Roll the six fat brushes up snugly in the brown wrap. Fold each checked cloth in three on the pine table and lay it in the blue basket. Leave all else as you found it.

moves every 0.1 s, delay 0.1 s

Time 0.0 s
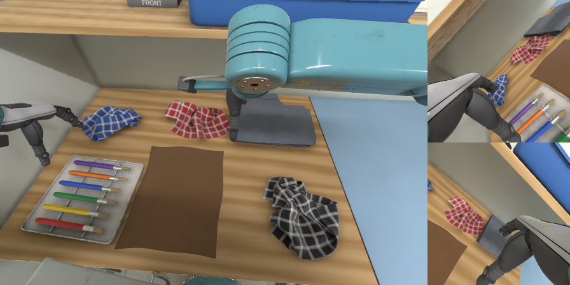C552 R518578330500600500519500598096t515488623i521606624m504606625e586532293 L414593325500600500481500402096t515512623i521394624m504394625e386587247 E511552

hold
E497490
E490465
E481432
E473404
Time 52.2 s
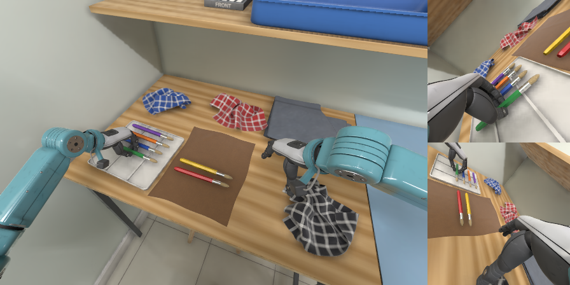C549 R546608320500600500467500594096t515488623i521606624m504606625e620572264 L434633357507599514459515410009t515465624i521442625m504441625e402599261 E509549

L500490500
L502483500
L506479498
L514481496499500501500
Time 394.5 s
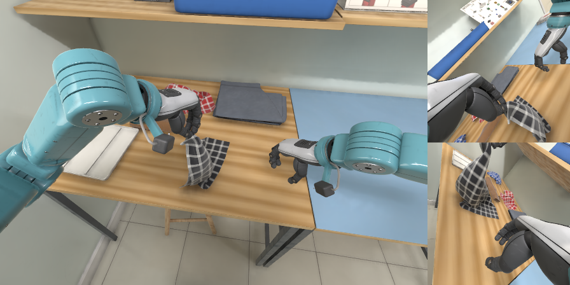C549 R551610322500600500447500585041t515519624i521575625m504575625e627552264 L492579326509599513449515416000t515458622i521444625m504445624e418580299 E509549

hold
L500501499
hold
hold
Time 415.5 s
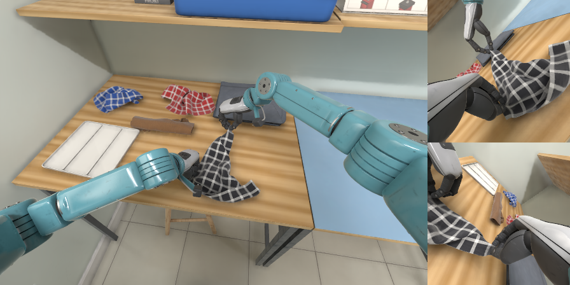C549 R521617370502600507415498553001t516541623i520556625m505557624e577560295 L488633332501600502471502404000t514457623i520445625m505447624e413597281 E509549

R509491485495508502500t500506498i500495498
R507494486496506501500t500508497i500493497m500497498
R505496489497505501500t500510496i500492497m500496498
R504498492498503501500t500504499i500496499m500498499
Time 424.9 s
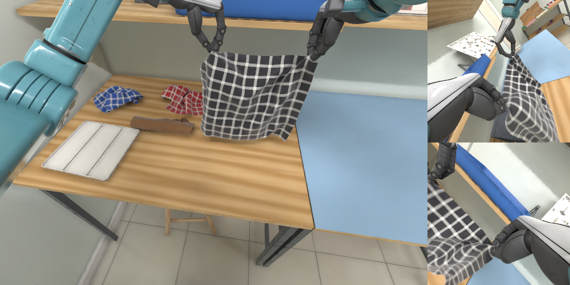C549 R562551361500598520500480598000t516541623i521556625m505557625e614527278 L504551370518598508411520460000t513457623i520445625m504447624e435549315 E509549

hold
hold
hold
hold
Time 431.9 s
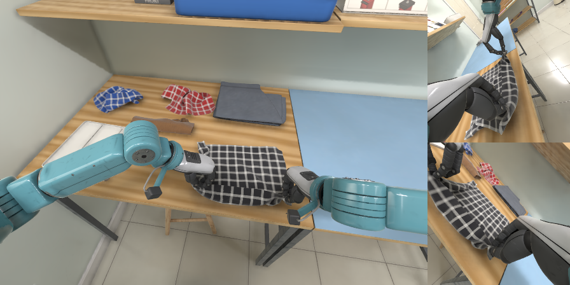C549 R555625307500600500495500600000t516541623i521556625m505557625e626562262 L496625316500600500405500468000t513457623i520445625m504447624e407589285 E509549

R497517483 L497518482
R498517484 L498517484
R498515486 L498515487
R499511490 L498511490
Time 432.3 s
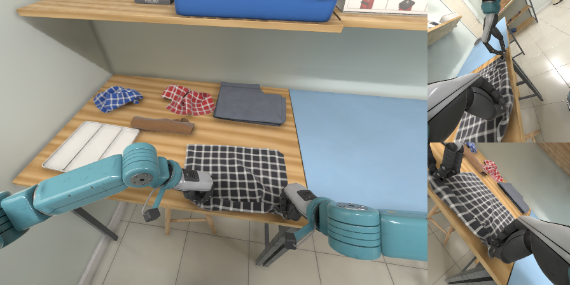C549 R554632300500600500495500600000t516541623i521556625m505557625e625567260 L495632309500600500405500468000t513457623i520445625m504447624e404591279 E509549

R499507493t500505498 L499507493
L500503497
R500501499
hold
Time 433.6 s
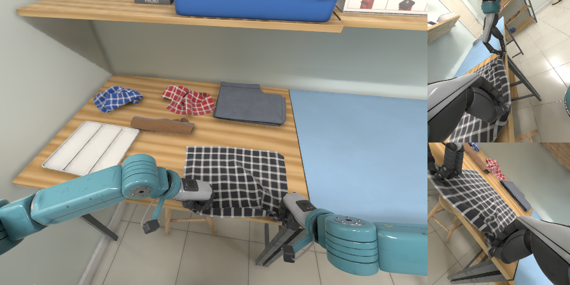C549 R554634298500600500495500600000t516541623i521556625m505557625e625568259 L495634307500600500405500469022t515470624i521434625m504434625e404592278 E509549

Lt500509501i500493500m500494500
Li500498500
Lm500501500
hold
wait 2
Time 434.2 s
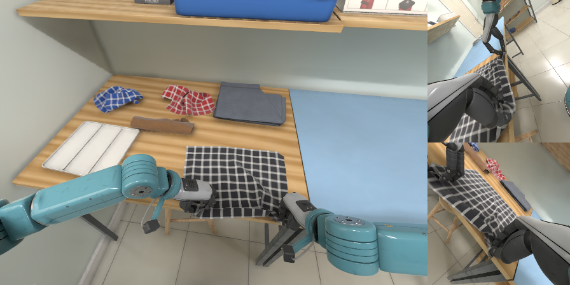C549 R554634298500600500495500600000t516541623i521556625m505557625e625568259 L495634307500600500405500469031t515476624i521430625m504431625e404592278 E509549

hold
L499494500t500505500i500494500m500494500
R500500501500499500500 L499488502
L499480505i500496500
R501500502500498500500 L500476509t500502500
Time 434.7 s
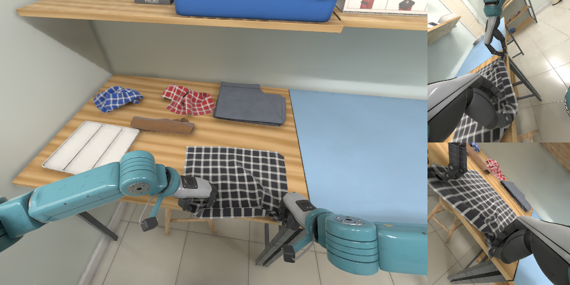C549 R554634299500600500494500600000t516541623i521556625m505557625e625568259 L495628309500600500405500469041t515481624i521425625m504425625e404590280 E509549

R501500502500498500500 L504477517500501500500
R501500502500498500500 L509481525500502500500
R501500502500497500500 L514486532500503500500
R501500502500497500500 L517491537500503500500
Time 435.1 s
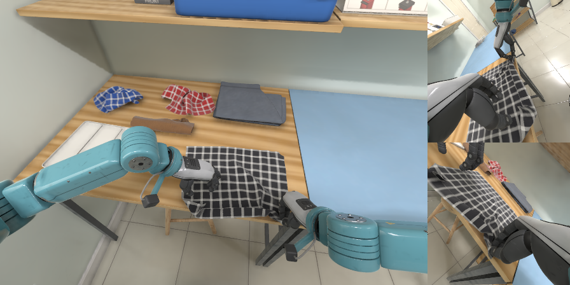C549 R554634299500600500490500599000t516541623i521556625m505557625e626567258 L499620320500600500404500472041t515481624i521425625m504425625e409587288 E509549

R500499502500497500500 L518494539500504500500
R500499502 L518495539500504500500
R501500502500498500500 L516495536500503500500
R501500502501498500500 L514495531500502500500
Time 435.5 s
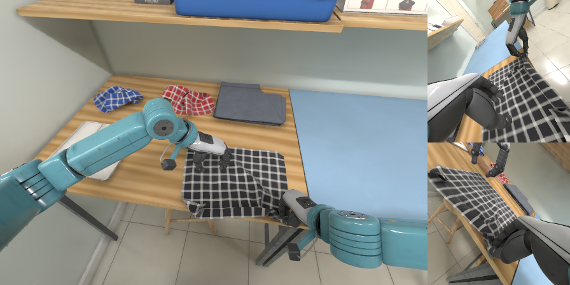C549 R554634300500600500487500599000t516541623i521556625m505557625e627566258 L505618334500600499403500476041t515481624i521425625m504425625e420585297 E509549

R500500501500498500500 L511496523501502500500
R500500500 L507498515
L503499507
hold
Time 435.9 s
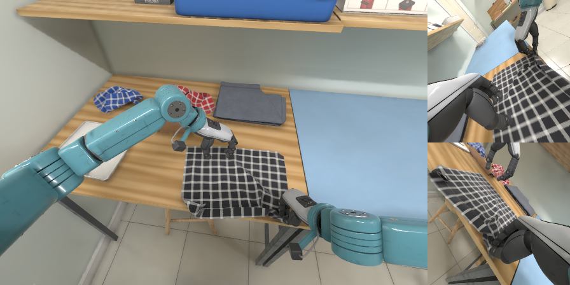C549 R554634300500600500485500599000t516541623i521556625m505557625e627566258 L509617341500600500402500478041t515481624i521425625m504425625e426583301 E509549

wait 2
R500500501
R498500501 B500499498
R495500502501499500500 B500498495
R492500503500498500500 B500498492
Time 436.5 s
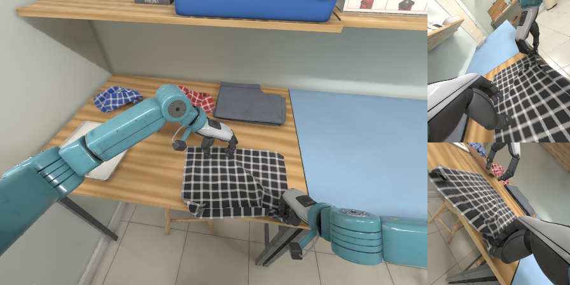C549 R554634301500600500485500599000t516541623i521556625m505557625e627566258 L509617341500600500402500478041t515481624i521425625m504425625e427583301 E509549

R489500504500497500500e493500511 B500497489
R486500506500497500500e492500514 B501496487
R485500506500497500500 B501495484
R483500506500496500500 B500494482
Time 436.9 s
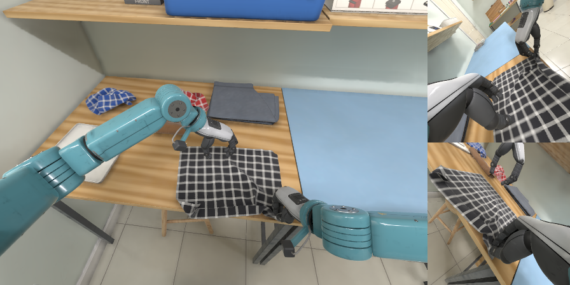C549 R549634303500600500481500598000t516541623i521556625m505557625e623567263 L509617341500600500402500478041t515481624i521425625m504425625e427583301 E509549

R481500506500496500500 B500493480
R479500506500496500500 B501493479
R478500507500495501500 B501493479
R478500507500495501500 B500493479
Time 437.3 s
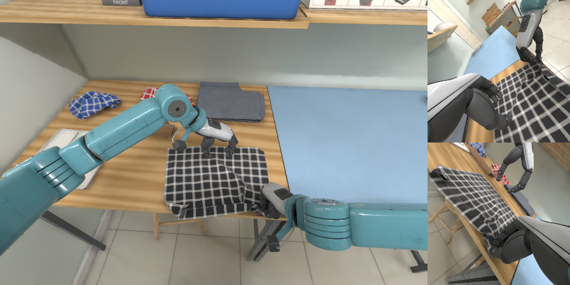C549 R539634306500600500474500597000t516541623i521556625m505557625e617569270 L509617341500600500402500478041t515481624i521425625m504425625e426583301 E509549

R479499505501496500500e484501515 L500500500 B500493479
R480500504501496500500 B501494479
R481500505500496500500 B501494481
R482500504499496500500 B500494483
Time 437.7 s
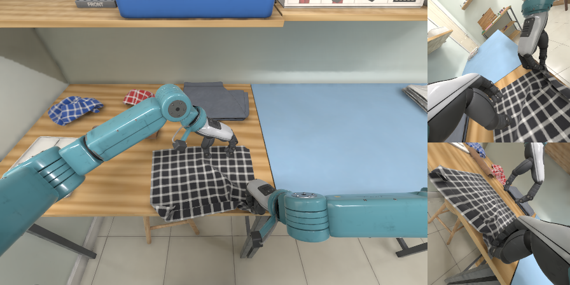C549 R531634308500600501469499595000t516541623i521556625m505557625e611570275 L509617342500600500402500478041t515481624i521425625m504425625e427583301 E509549

R485500503500497500500 B500495485
R488500502500498500500 B500496488
R490500502500498500500 B500497491
R494500501 B500498494
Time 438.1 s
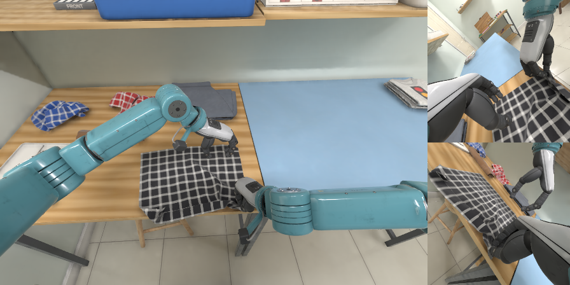C549 R525634309500600500464500593000t516541623i521556625m505557625e606571279 L509617341500600500402500478041t515481624i521425625m504425625e426583301 E509549

R497500500
hold
hold
hold
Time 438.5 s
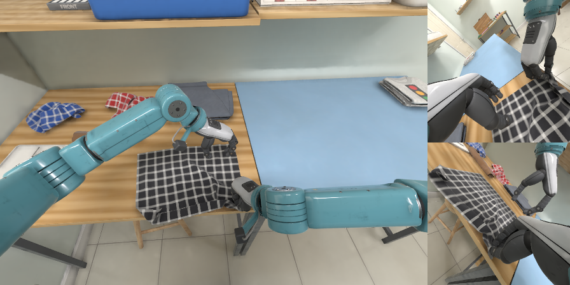C549 R524634309500600500464500593000t516541623i521556625m505557625e605571279 L509617342500600500402500478041t515481624i521425625m504425625e426583301 E509549

hold
R500500500 L501501503
L502503508500501500500
L503505513500502500500
L504507518500503500500
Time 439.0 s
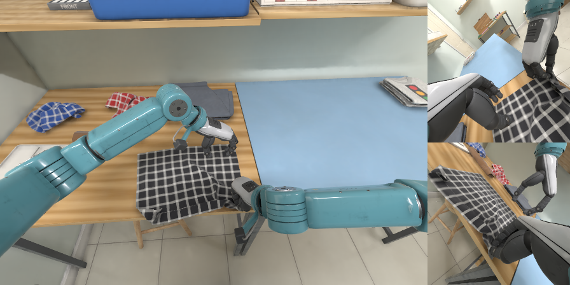C549 R524634309500600500464500593000t516541623i521556625m505557625e605571279 L509618345500600500402500479041t515481624i521425625m504425625e428582302 E509549

L506509521500504499500
L506510524500504499500
L506509526500503499500
L506510526501503500500
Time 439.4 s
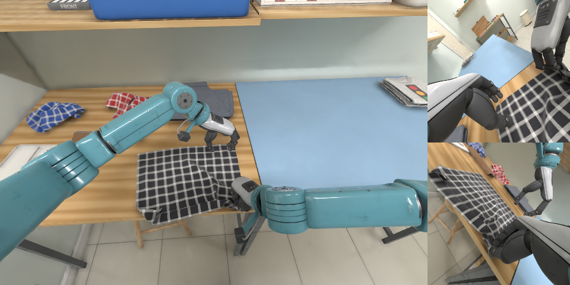C549 R524634309500600500464500593000t516541623i521556625m505557625e605571279 L512622355501600499401501485041t515481624i521425625m504425625e436580305 E509549

L506510526501504500500
L506510525500504499500
L505512522500503499500
L504516517501502500500
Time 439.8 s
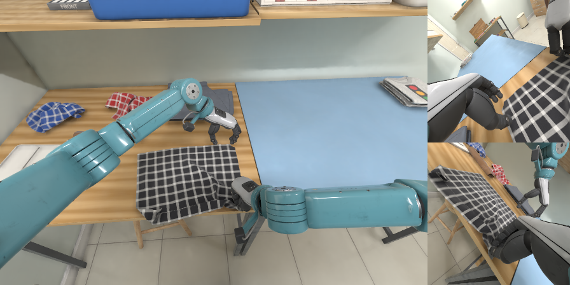C549 R524634309500600500464500593000t516541623i521556625m505557625e605571279 L514626364502600499401502490041t515481624i521425625m504425625e449575308 E509549

L502519509
L500520503
L499517501
L500511500500500500500
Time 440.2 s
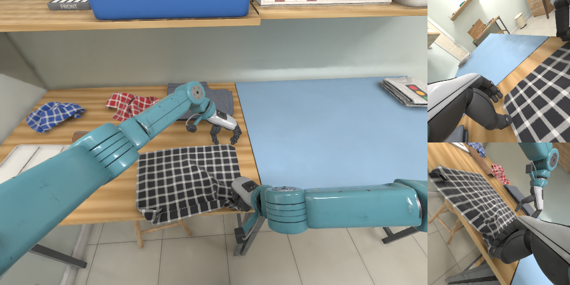C549 R524634309500600500464500593000t516541623i521556625m505557625e605571279 L515635367502600500400502491041t515481624i521425625m504425625e456575308 E509549

L500506500
hold
hold
hold
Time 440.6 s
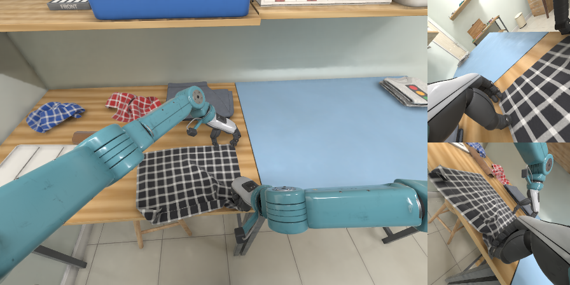C549 R524634309500600500464500593000t516541623i521556625m505557625e605571279 L515636367502600500400502491041t515481624i521425625m504425625e457575308 E509549

hold
L500502500
L500504500
L500504500
L500504500
Li500499500
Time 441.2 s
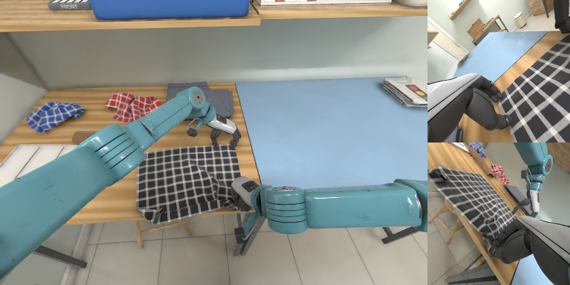C549 R524634309500600500464500593000t516541623i521556625m505557625e605571279 L515637368502600500400502491042t515482624i521425625m504425625e458574308 E509549

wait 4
Lt500496500i500501500m500501500
L498504500t501489498i500506499m500503499
Lt501482497i500510498m500505499
Lt501483496i500511498m500506499
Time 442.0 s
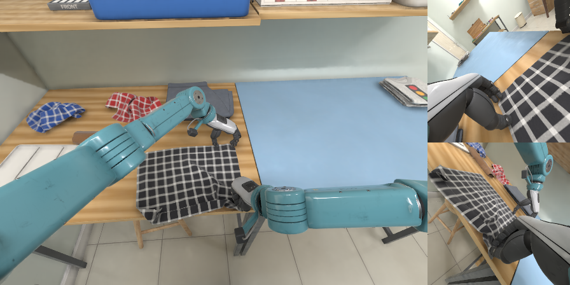C549 R524634309500600500464500593000t516541623i521556625m505557625e605571279 L515637368502600500400502491034t515477624i521428625m504427625e458574308 E509549

L499503499t501487497i500509498m500505499
Lt500496500i500504500m500504500
L498503500t500502501i500501501
Lt499504502i500499502m500501501
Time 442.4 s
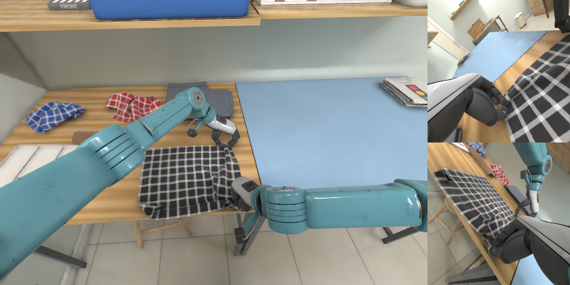C549 R524633309500600500464500593000t516541623i521556625m505557625e605571279 L515637368502600500400502491014t516464622i521437623m504433624e458575308 E509549

L498504500t499504501
Lm500501501
Lt500503501i500498501
Lt500505501i500496501m500499500
Lt500507501i500494501m500497500
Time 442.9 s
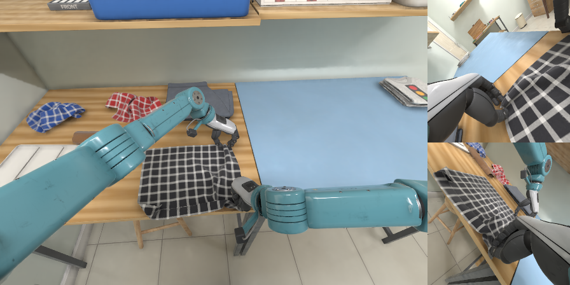C549 R524634309500600500464500593000t516541623i521556625m505557625e605571279 L515637368503600500400503491019t516469623i521437624m504433625e458574308 E509549

Lt500507501i500493501
Lt500507501i500492501m500498500
L498504499t499507501i500493501
Lt499503501i500497501m500501500
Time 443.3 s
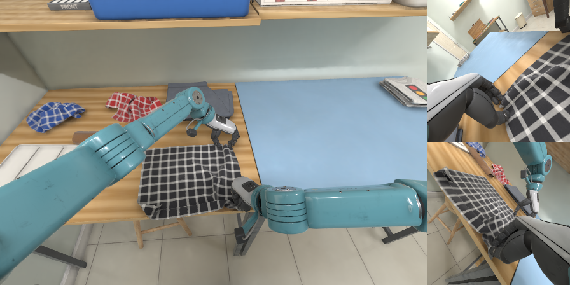C549 R524634309500600500464500593000t516541623i521556625m505557625e605571279 L515637368503600500400503491028t515474624i521432625m504431625e457575308 E509549

Lt500498500i500501500
L498505499t501491498i500505499m500503499
Lt501485497i500509498m500504499
Lt501485496i500510498m500504499
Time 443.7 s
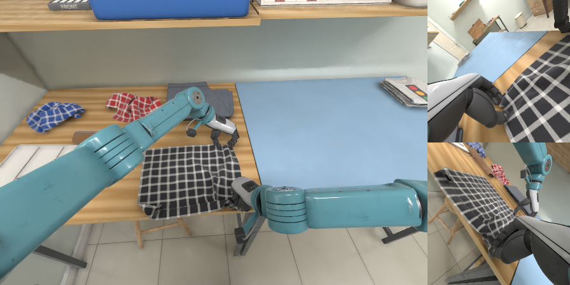C549 R524633309500600500464500593000t516541623i521556625m505557625e605571279 L515637368503600500400503491013t516464622i521437624m504434624e457575308 E509549

Lt501489497i500508498m500504499
Lt501492498i500506499m500504499
L498503500i500504499m500504499
L498504500
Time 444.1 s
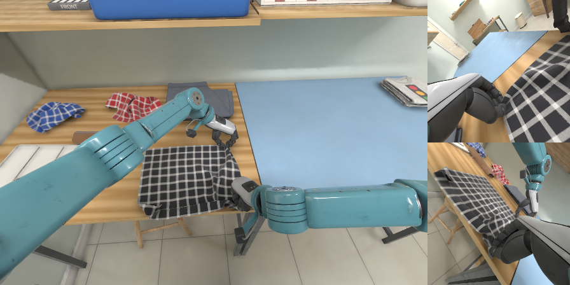C549 R524633309500600500464500593000t516541623i521556625m505557625e605571279 L514637368503600500400503491002t516457620i521442623m504439623e457575308 E509549

Lt500499500i499503500m500502500
Lt500502501i500501501m500500501
Lt499504502i500499501m500499501
L497505500t500501501i500501501m500500501
Lt500501501i500500501
L497505499t501495499i500503500m500503500
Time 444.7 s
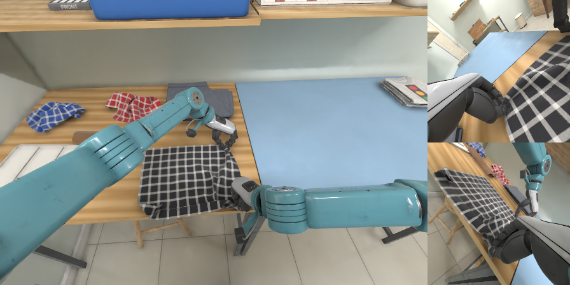C549 R524633309500600500464500593000t516541623i521556625m505557625e605571279 L514637368503600500400503491004t516460622i521443624m504440624e457575308 E509549

L497505499t501492497i500505498m500504499
L496505499t501490497i499507498m500504499
Lt501490497i499507498m500503499
hold
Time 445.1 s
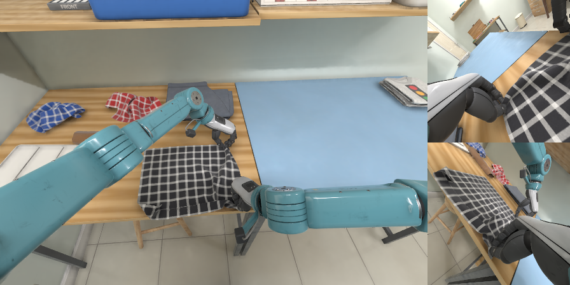C549 R524634309500600500464500593000t516541623i521556625m505557625e605571279 L514637368503600500400503491000t516458622i521444624m504443624e456575307 E509549

L497505500t501490496i500509497m500503499
Lt501489496
L496505500
hold
Lm500503499
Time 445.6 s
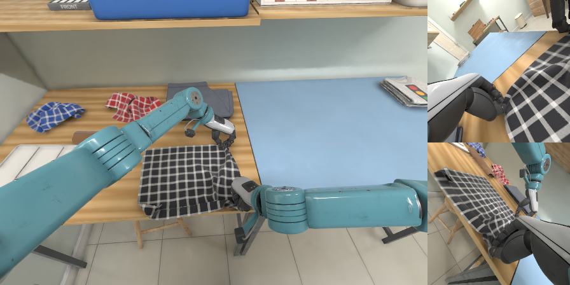C549 R524633309500600500464500593000t516541623i521556625m505557625e605571279 L514637368503600500400503491000t516457622i521444624m504445623e456575308 E509549

hold
hold
L498504499i499510497
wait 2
Lt501488495
hold
R500497501 L497502500t502487495i499510496m501503499
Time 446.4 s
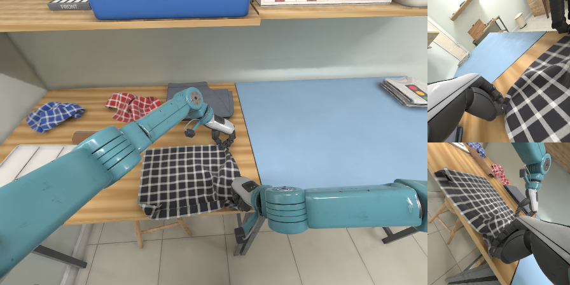C549 R524633309500600500464500593000t516541623i521556625m505557625e605571279 L514637367503600500400503491000t515457622i521445624m504446623e455576307 E509549

R501492501 L497497500
R502484502501499500500 L496487500500498500500
R504476503501498499500 L496476499501496500500
R507469504501496499500 L494469499502494499500i500511496
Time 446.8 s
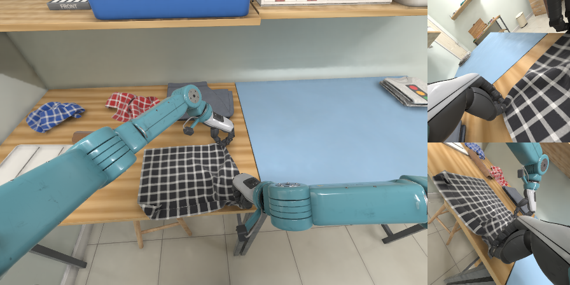C549 R525625310501600501462499592000t516541623i521556625m505557625e607568280 L512630367502600501401502487000t515456622i520444624m505445624e450577307 E509549

R510465507502495499500e513473501 L491465498502492498500
R512463509503494499500e515470499 L489462497502489498500
R513463510503494498500 L488461497502488498500t502487495
R513463510503493498500 L488461496502488498500
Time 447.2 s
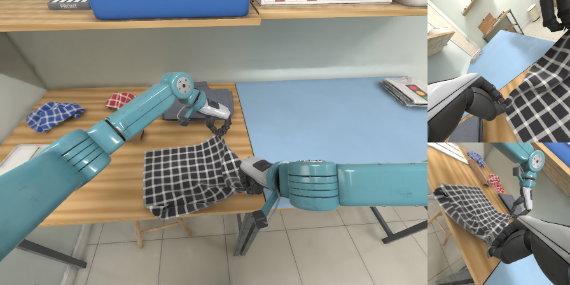C549 R531609314502600506454496589000t516541623i521556625m505557625e613556279 L507614366504600505404506472000t515457622i521445624m505446624e436577307 E509549

R513462511503493498500 L488461496502488497500
R513462512503493499500 L488461496502487497500m500504499
R513463512503493499500e511473491 L488462496503487498500
R513463512503493498500e510473491 L489462495503487498500
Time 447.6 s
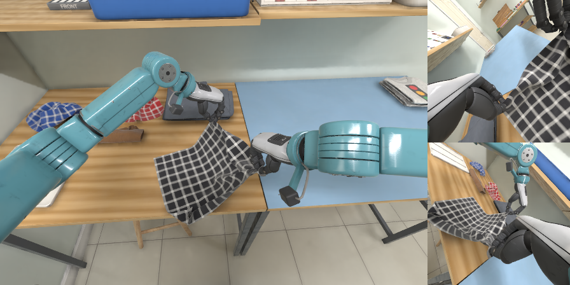C549 R536593319504599511445493583000t516541623i521556625m505557625e619545275 L502597364506599511412511455000t515456622i521445625m504447624e427575306 E509549

R512463513503493498500e509476491 L489461494502487498500i499511496
R511464515503493498500e507481492 L489462493502486498500t502486495
R512464516504493499500e506481491 L490462493503486497500
R511464516504493499500 L491462492503486497500t503486494i499512495
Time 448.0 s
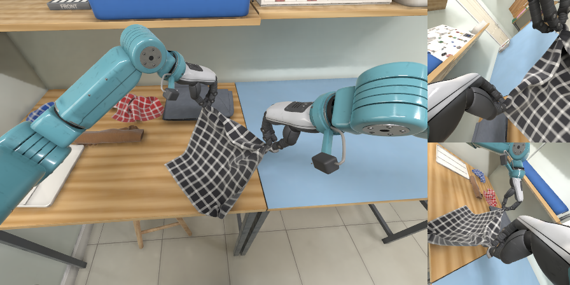C549 R541579325504599516437491577000t516541623i521556625m505557625e622535272 L498582362507599516421515440000t515456623i521445625m504447624e421571306 E509549

R511464516504493498500 L491462491502486498500m500504498e493485504
R509464517504492498500t500506498i500495498 L492462490503486498500
R509465518504492498500 L492462490503485498500
R508465519504492498500 L493462489503485497500
